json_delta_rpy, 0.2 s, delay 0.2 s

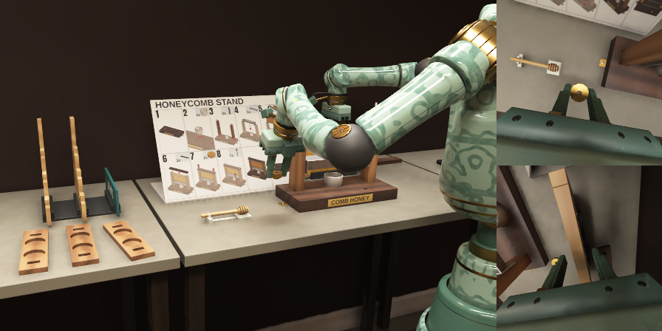R 577 -212 132, 0 0 -100, 87 -49 0, 48. L 506 246 133, 29 -17 -94, -51 -86 0, 31. Base. Camera -179 1292 509, 57 -77 -28, -80 -60 2

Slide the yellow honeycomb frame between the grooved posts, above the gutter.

{"right": {"position": {"x": 0.2, "y": 0.3, "z": -1.5}}, "left": {"grip": 0.19}}
